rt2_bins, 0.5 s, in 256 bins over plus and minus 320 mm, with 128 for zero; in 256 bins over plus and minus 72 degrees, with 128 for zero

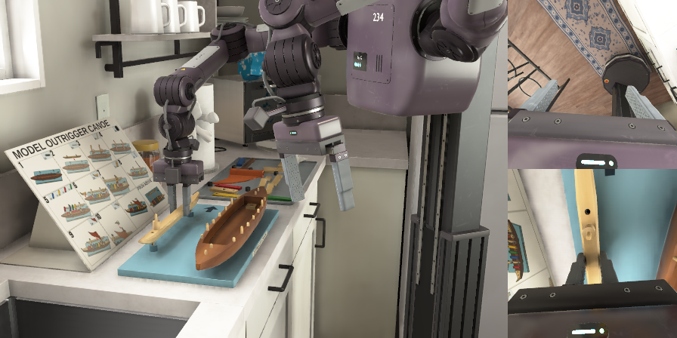R 524 -189 56, 0 0 -100, -83 56 0, 22. L 426 349 233, -18 12 -98, 19 -97 -16, 110. Base. Camera 803 1086 487, -33 -91 -25, -94 34 0

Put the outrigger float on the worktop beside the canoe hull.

0 128 128 124 128 128 128 255 128 128 128 128 128 128 0 128 128 128
